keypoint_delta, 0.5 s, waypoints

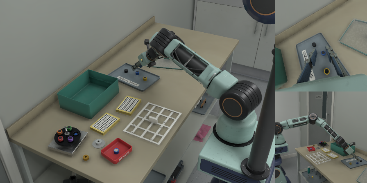R -24 971 1585, -41 71 57, 81 -1 59, 38. Base. Camera 1035, -1 59 81, 100 3 0

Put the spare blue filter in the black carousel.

R500529504 B500500500
